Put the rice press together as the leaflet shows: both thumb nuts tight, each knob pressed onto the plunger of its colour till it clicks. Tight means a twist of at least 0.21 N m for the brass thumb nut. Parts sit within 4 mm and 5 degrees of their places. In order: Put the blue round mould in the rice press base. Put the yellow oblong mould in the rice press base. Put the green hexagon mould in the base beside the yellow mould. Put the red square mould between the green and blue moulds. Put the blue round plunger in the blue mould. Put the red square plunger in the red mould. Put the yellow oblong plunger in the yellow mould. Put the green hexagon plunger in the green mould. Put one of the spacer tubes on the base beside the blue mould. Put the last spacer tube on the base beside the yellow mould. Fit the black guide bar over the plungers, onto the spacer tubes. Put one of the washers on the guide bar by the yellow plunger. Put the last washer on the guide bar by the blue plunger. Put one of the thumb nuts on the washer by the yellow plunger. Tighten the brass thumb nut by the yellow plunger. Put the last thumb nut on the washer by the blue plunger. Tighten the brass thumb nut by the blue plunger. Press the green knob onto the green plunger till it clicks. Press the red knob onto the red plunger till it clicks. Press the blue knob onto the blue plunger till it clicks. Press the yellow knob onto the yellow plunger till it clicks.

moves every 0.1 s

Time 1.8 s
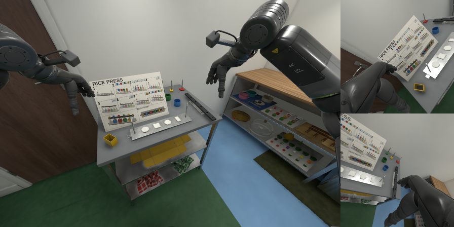C539 R542550350500600500490500599096t515488623i521606624m504606625r487607622l472604602e604540290 L418559334500600500510500401096t515512623i521394624m504394625r487393622l472396602e375552261 E494533

R500499499 L500499499
hold
Ri501500500r500489501l500498501
Ri502500500m501500500r500458494l502476507
Ri502500500m502500500r502437467l506446496
Rm502500500r503451448l507440468
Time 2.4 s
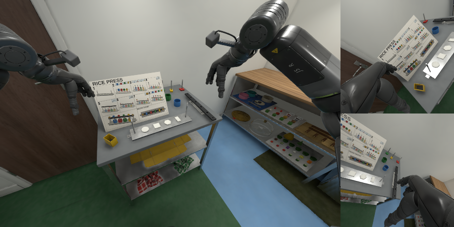C539 R542550350500600500490500599096t515488623i523605624m505606625r488560612l474575609e604540290 L418559334500600500510500401096t515512623i521394624m504394625r487393622l472396602e375552261 E494533

Rr502479458l505463455
Rl501490466
hold
Ri500498501r500501495l500501494
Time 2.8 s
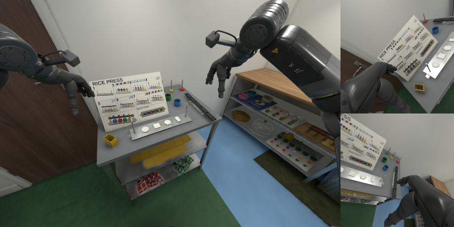C539 R542550350500600500490500599096t515488623i523606624m506606625r490539570l478538563e604540290 L418559334500600500510500401096t515512623i521394624m504394625r487393622l472396602e375552261 E494533

R506502497500503500500t500506501i500491501m500494500 L495497495
R513506494500507500500t500511501i500486501m500488500 L487493490
R523512490500512500500t500512501i501488500m500488500 L476489482
R531516488500516500500t500511500i501497500m500489500 L468486477
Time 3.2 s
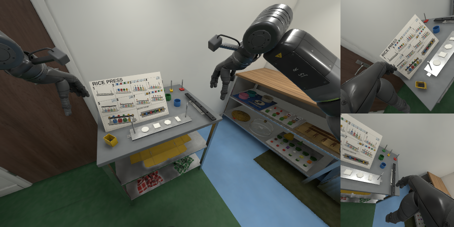C539 R547552348500600500499500600080t515498624i523592626m506595625r490540566l478539560e608542288 L413556331500600500510500401096t515512623i521394624m504394625r487393622l472396602e372552257 E494533

R535519486500518500500t500505500i500497500m500495500 L464486475
R536520486500519500500i500499500m500499500 L466486476
R537520486500519500500t500509501i499493500m500496500r500500499l501501499 L472488481
R537521487500520500500t500502500i500499500m500498500r500499500l501500500 L480491486
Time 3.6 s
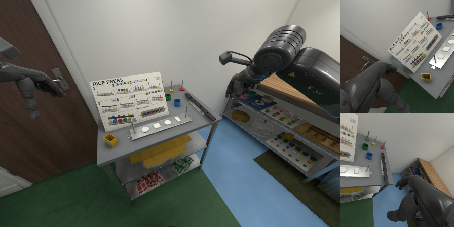C539 R562561343500600500526500597069t515505625i524588626m506590625r490540566l479539559e617546280 L399551322500600500510500401096t515512623i521394624m504394625r487393622l472396602e367552246 E494533

R537520487500520500500t500507500i500498500m500496500r500500499l500500499 L489495492
R536520486499519500500t500497500i500502500m500501500r500500501l500500501 L496497496
R537520486499519500500t500497500
R536520486500519499500
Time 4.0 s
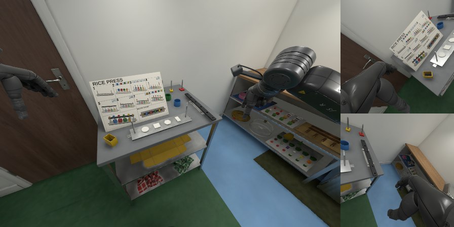C539 R577570337499600500552500585067t515507625i523588626m506588625r490540566l479539560e623550271 L396550320500600500510500401096t515512623i521394624m504394625r487393622l472396602e366552244 E494533

R536520486500519499500
R536520486500519500500r500500499
R536519486500519500500
R537520486500519499500
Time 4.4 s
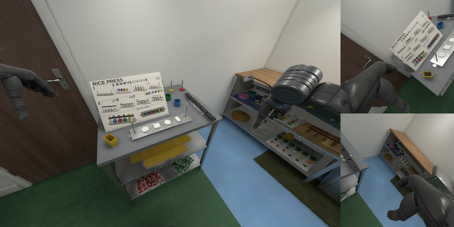C539 R593579332500600500574500568069t515505625i523588626m506589625r490540566l479539560e628553262 L396550320500600500510500401096t515512623i521394624m504394625r487393622l472396602e366552244 E494533

R535519487500519500500
R532518488500518500500
R526514490499514500500
R518509493500509499500
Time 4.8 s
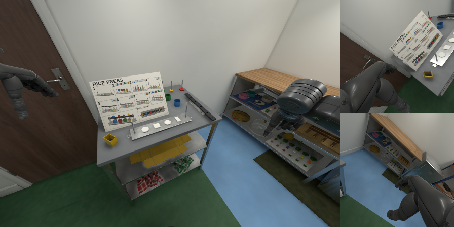C539 R606586327500600500588500548069t515505625i523588626m506589625r490540566l479539560e631555255 L396550320500600500510500401096t515512623i521394624m504394625r487393622l472396602e366552245 E494533

R510504496500505499500
R504501498500502500500
hold
hold
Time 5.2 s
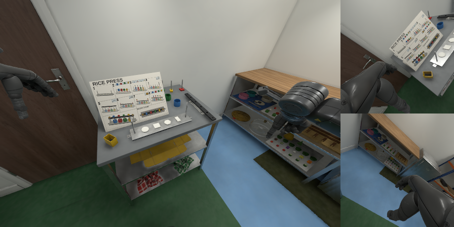C539 R609588327500600500590500544069t515505625i523588626m506589625r490540566l479539560e632555253 L396550320500600500510500401096t515512623i521394624m504394625r487393622l472396602e366552244 E494533

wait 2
R499499499
R499498499
L499499499
hold
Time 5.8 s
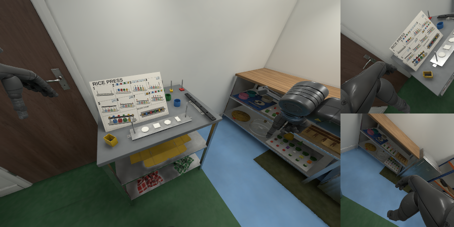C539 R608587326500600500590500544069t515505625i523588626m506589625r490540566l479539560e632555253 L396550320500600500510500401096t515512623i521394624m504394625r487393622l472396602e366552244 E494533

hold
L500499499
B500498502
B500494508
B500489516
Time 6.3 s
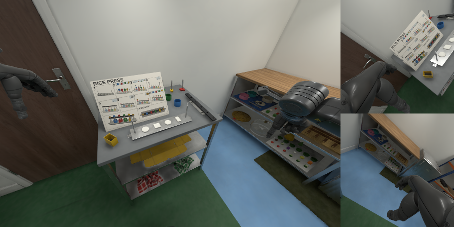C539 R608587326500600500590500544069t515505625i523588626m506589625r490540566l479539560e633555254 L396550320500600500510500401096t515512623i521394624m504394625r487393622l472396602e367552244 E494533

B500483523
B501476531
B501471539
B501466545
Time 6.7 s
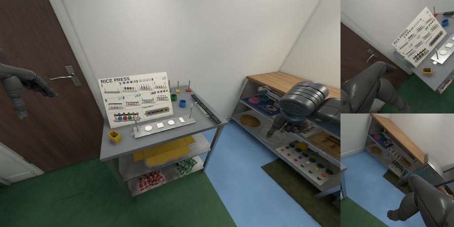C539 R609587326500600500590500544069t515505625i523588626m506589625r490540566l479539560e632555253 L396550320500600500510500401096t515512623i521394624m504394625r487393622l472396602e367552245 E494533

B502461551
B503457558
B503454563
B503450567
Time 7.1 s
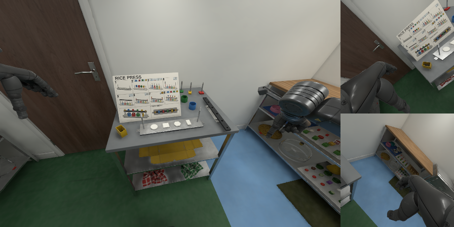C539 R608587326500600500590500544069t515505625i523588626m506589625r490540566l479539560e632555253 L396550320500600500510500401096t515512623i521394624m504394625r487393622l472396602e366552245 E494533

B504447570
B504444575
B504441579
B504440580
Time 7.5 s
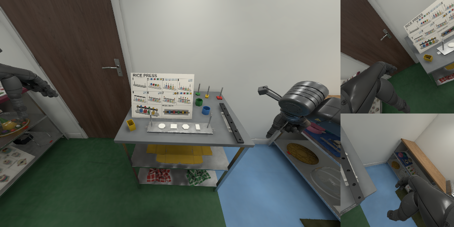C539 R608587327500600500590500544069t515505625i523588626m506589625r490540566l479539560e632555254 L396550320500600500510500401096t515512623i521394624m504394625r487393622l472396602e366552245 E494533

B505439581
B505438583
B505439583
B505441579
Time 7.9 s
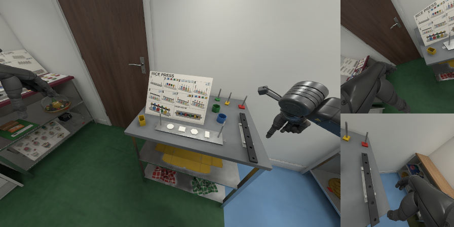C539 R608587327500600500590500544069t515505625i523588626m506589625r490540566l479539560e634555258 L396550320500600500510500401096t515512623i521394624m504394625r487393622l472396602e368552241 E494533

B504441578
B504442578
B504445574
B504448570
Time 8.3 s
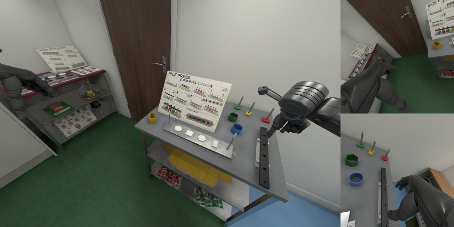C539 R608587327500600500590500544069t515505625i523588626m506589625r490540566l479539560e632555254 L396550320500600500510500401096t515512623i521394624m504394625r487393622l472396602e366552245 E494533

B503451565
B503455561
B502460553
B501465547
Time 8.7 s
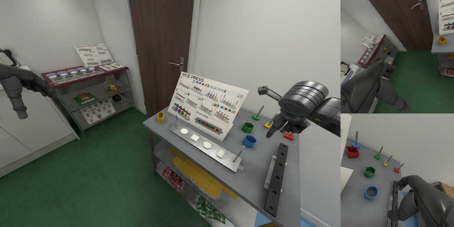C539 R608588327500600500590500544069t515505625i523588626m506589625r490540566l479539560e632555256 L395550320500600500510500401096t515512623i521394624m504394625r487393622l472396602e367552242 E494533

B501469542
B501474535
B501480527
B500485520
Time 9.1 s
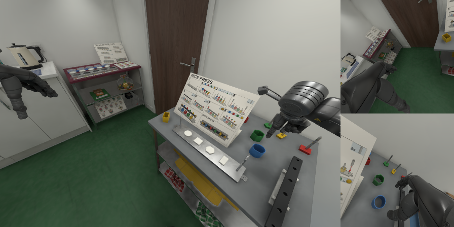C539 R608588326500600500590500544069t515505625i523588626m506589625r490540566l479539560e632555255 L395550320500600500510500401096t515512623i521394624m504394625r487393622l472396602e366552243 E494533

B500491512
hold
hold
R499500499
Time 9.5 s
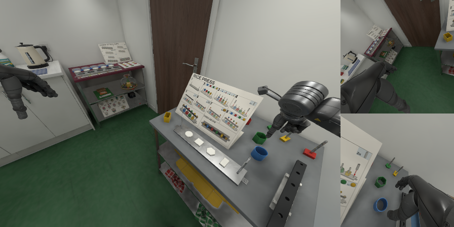C539 R608587326500600500590500544069t515505625i523588626m506589625r490540566l479539560e632555253 L395550320500600500510500401096t515512623i521394624m504394625r487393622l472396602e366552244 E494533

R500509499
R502519498
R502531498
R502539497
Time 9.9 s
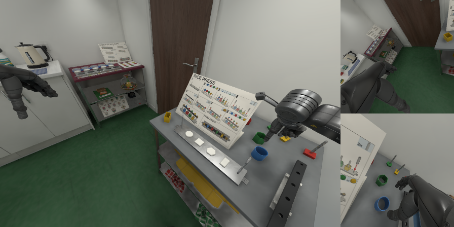C539 R609593326500600500590500544069t515505625i523588626m506589625r490540566l479539560e632556251 L396550320500600500510500401096t515512623i521394624m504394625r487393622l472396602e366552244 E494533

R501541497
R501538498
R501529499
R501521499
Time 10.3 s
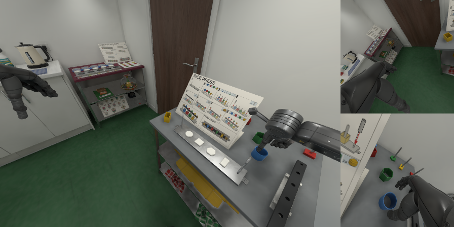C539 R609611325500600500590500544069t515505625i523588626m506589625r490540566l479539560e633558250 L396550320500600500510500401096t515512623i521394624m504394625r487393622l472396602e366552244 E494533

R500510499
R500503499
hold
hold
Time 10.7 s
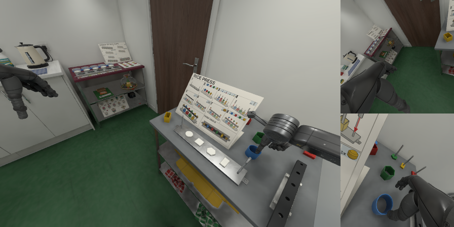C539 R609614325500600500590500544069t515505625i523588626m506589625r490540566l479539560e633559250 L396550320500600500510500401096t515512623i521394624m504394625r487393622l472396602e366552244 E494533

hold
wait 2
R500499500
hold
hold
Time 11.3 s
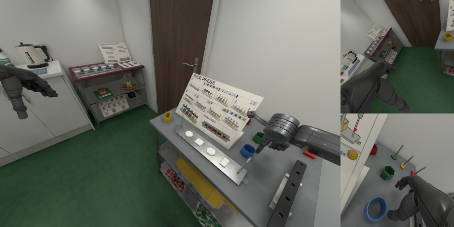C539 R610614325500600500590500544069t515505625i523588626m506589625r490540566l479539560e633559250 L396550320500600500510500401096t515512623i521394624m504394625r487393622l472396602e366552244 E494533

R490496502500495500500
R481494504500489500500
R475493506500485500500
R475494506500485500500
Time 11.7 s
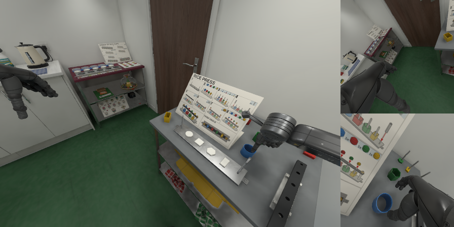C539 R602612327500600500582500558069t515505625i523588626m506589625r490540566l479539560e632559252 L396550320500600500510500401096t515512623i521394624m504394625r487393622l472396602e366552244 E494533

R480500505500488500500
R487506502500492500500
R494507500
hold
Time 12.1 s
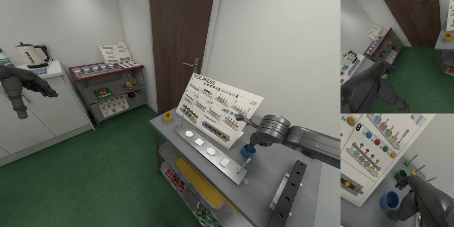C539 R597614328500600500576500565069t515505625i523588626m506589625r490540566l479539560e632560254 L396550320500600500510500401096t515512623i521394624m504394625r487393622l472396602e366552244 E494533

hold
hold
R501509499
R501518499
R501520500
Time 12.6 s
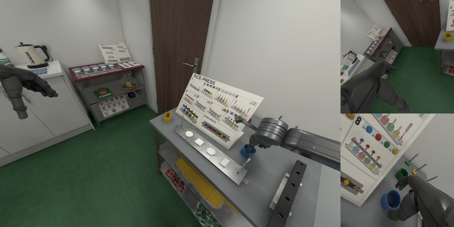C539 R597616328500600500576500565069t515505625i523588626m506589625r490540566l479539560e632561254 L396550320500600500510500401096t515512623i521394624m504394625r487393622l472396602e366552244 E494533

R501515500
R500508499
hold
hold
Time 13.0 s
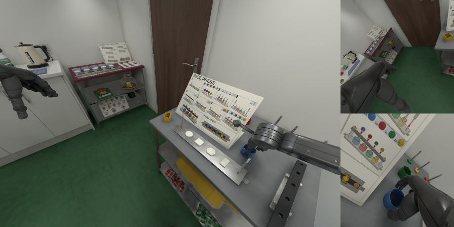C539 R597622328500600500576500565069t515505625i523588626m506589625r490540566l479539560e631562254 L396550320500600500510500401096t515512623i521394624m504394625r487393622l472396602e366552244 E494533

Rt500502500i500498500m500497500
Rt500507500i500493500m500492500
Rt500511500i500489500m500489500
Ri500497500m500496500r500500499l500500499
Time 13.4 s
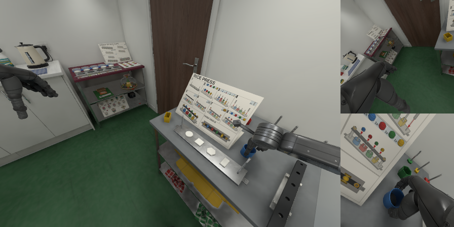C539 R597622328500600500576500565052t515513625i523580626m506580625r490540566l479539560e631562254 L396550320500600500510500401096t515512623i521394624m504394625r487393622l472396602e366552244 E494533

Rt500499500i500499500m500499500r500500501
Rt500502499i500497499m500497499r500500501
Rt501517497i499488499m500489498r500500498l500500498
Rt502533492i499482497m500483496l501500497
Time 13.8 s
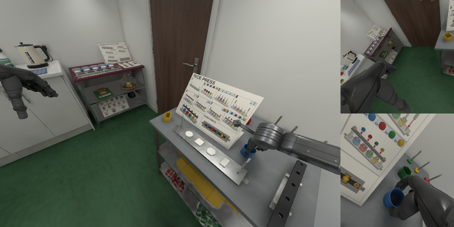C539 R597622328500600500576500565048t515515624i523578625m506578625r490540565l478539558e631562254 L396550320500600500510500401096t515512623i521394624m504394625r487393622l472396602e366552244 E494533

Rt503536490i499481496m500483495r500500497
R500493500t503532492i499482497m500484496r500500497l501501497
R500486500t502526495i498486498m500487497r500500497
R500481499t502519497i498489499m500490498r500500497l500500498
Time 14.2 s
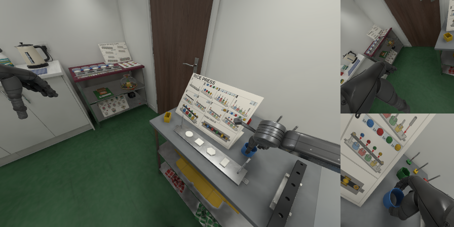C539 R597619328500600500576500565047t515515624i524578625m506577625r490540562l479540555e631561254 L396550320500600500510500401096t515512623i521394624m504394625r487393622l472396602e366552244 E494533

R500481499t501514498i499492499m500493499r500500497l500500498
R500488499t501510499i499494499m500495499l500501498
R500495500t501508499i499495499m500496499r500501497l500501498
Rt501506500i499496500m500497500
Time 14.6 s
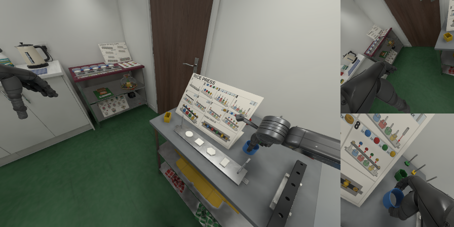C539 R597614328500600500576500565049t515514624i524578625m506577625r490540558l479541552e632560253 L396550320500600500510500401096t515512623i521394624m504394625r487393622l472396602e366552244 E494533

Rt501506500i500497500r500502500
Rt500509499i500495499m500496499l500500501
R500492499t500512498m500495498r499502500l500501500
R500480499m500495499r499501498
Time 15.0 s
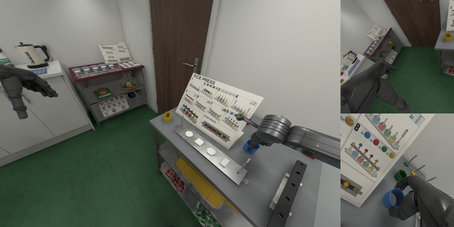C539 R597612328500600500576500565049t515514624i524578625m506577625r490543558l478541552e632560253 L396550320500600500510500401096t515512623i521394624m504394625r487393622l472396602e366552244 E494533

R495466498t501513499i499494500l500501499
R487456496t501514499i499493500m500494499
R474459493t501513499e494492517
R460471489499500499500t501511499i499493499e490495528
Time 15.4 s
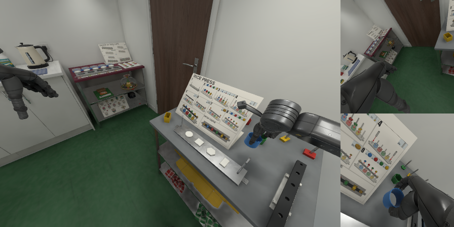C539 R590597327500600500576500565049t515514624i524578626m506578626r490543556l478542551e631558257 L396550320500600500510500401096t515512623i521394624m504394625r487393622l472396602e366552245 E494533

R450485489t501509499i499494499m500495499e483498539
R446495491t501508499i499495499e478500544
R444498497m500496499e471495548
R445500504e466485548
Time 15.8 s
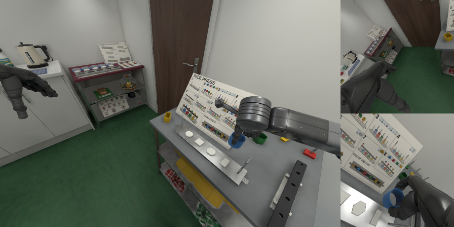C539 R568594324501600500576500565049t516513624i523578625m506577625r490543556l478542551e622557274 L396550320500600500510500401096t515512623i521394624m504394625r487393622l472396602e366552244 E494533

R446500511t501512499i500494500m500495499e462477546
R448499516t501513499e457473542
R451499523e455471536
R454499529t500512499i499494499e454468530
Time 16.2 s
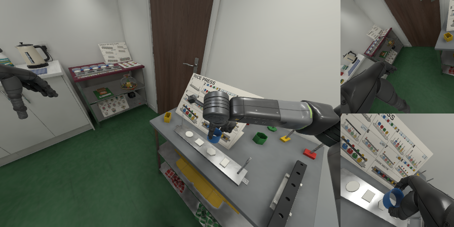C539 R549595330501600499576500565049t516514625i524578626m506577625r490543556l478542551e604546292 L396550320500600500510500401096t515512623i521394624m504394625r487393622l472396602e366552244 E494533

R459499535t500510499e454468524
R465498540t500508499i499495499m500496499e455472519
R470504543e458486517
R475514542l501499500e462504517
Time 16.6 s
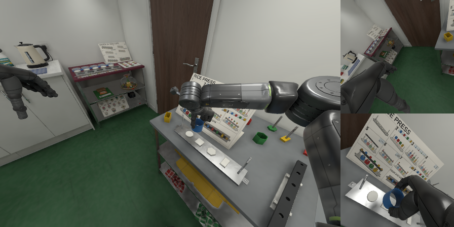C539 R532596349501600499576500565049t515513624i524578625m506577625r490543556l478542551e585535300 L396550319500600500510500401096t515512623i521394624m504394625r487393622l472396602e367552244 E494533

R481528534500499500500t501511499e469515515
R490540521t501512499i499495500m500495499
R496541510t501513499
R500534502l500501500
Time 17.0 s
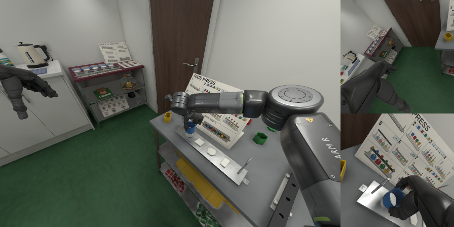C539 R527611357502600498576500565049t516514625i523578626m506577625r490543556l478541551e575543305 L396550319500600500510500401096t515512623i521394624m504394625r487393622l472396602e367552244 E494533

R502521499t501511499i500494499
R502510498t500509499
Rt500508499i500495499m500496499
hold
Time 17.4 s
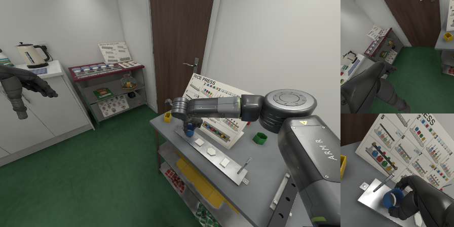C539 R527615357502600499576500565049t515513624i524578625m506577625r490543556l478542551e575546306 L396550319500600500510500401096t515512623i521394624m504394625r487393622l472396602e367552244 E494533

R501499499l501499500
Rt501511499m500495499
Rt501512499i499494500
hold
R502499499l500501500
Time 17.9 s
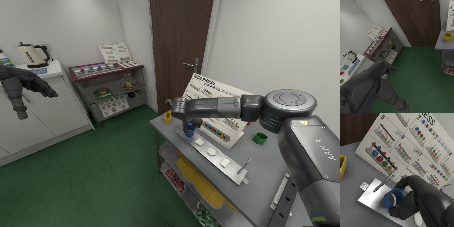C539 R527615357502600499576500565049t515514625i524578626m506577625r490543556l478541551e575546306 L396550319500600500510500401096t515512623i521394624m504394625r487393622l472396602e367552244 E494533

Rt501511499
Rt501510499i499495499
R501499499t501509499m500496499
Rt500508499
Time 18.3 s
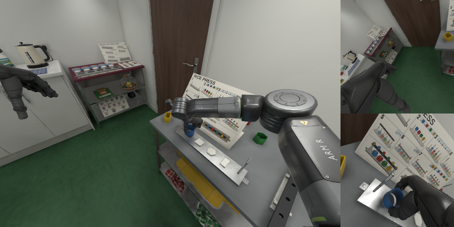C539 R527615357502600499576500565049t516514625i524578626m506577625r490543556l478542551e575546306 L396550319500600500510500401096t515512623i521394624m504394625r487393622l472396602e367552244 E494533

R501500499t500509499
R502503499501500501500t500512499m500495499
R502506498t501513499i500494499
R502508498501500501500
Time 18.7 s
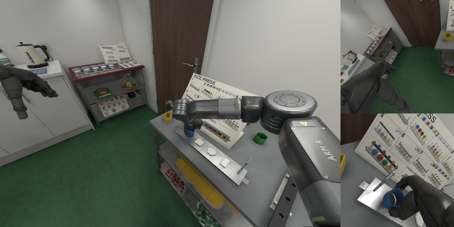C539 R528617356501600499576500565049t515514625i524578625m506577625r490543556l478542551e576547306 L396550319500600500510500401096t515512623i521394624m504394625r487393622l472396602e367552244 E494533

R502507499t501511499
R501504500
hold
Rt501510499i499495500
R501500499
hold
Rt500505500i500497500m500498500
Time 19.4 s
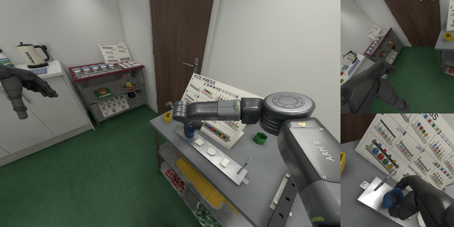C539 R528619357500600500576500565050t515513625i524578626m506577626r490543556l478542551e576548306 L396550320500600500510500401096t515512623i521394624m504394625r487393622l472396602e367552244 E494533

Rt499500500i500500499m500499500
Rt500499500i500501500m500501500
Rt500499500i500502500m500502500
Rt500498500i500502500m500503500
Rt500497500i500503500m500503500
Rt500496500i500504500m500505500r500499502l501498502
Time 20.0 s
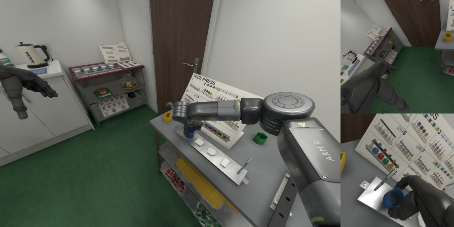C539 R528619357500600500576500565055t515511625i524581625m506580625r490543556l478542551e576548306 L396550320500600500510500401096t515512623i521394624m504394625r487393622l472396602e367552244 E494533

Rt500498500r500498506l500499503
Rr500500505l501498505
Rr500499503l500499504
Rr500500502
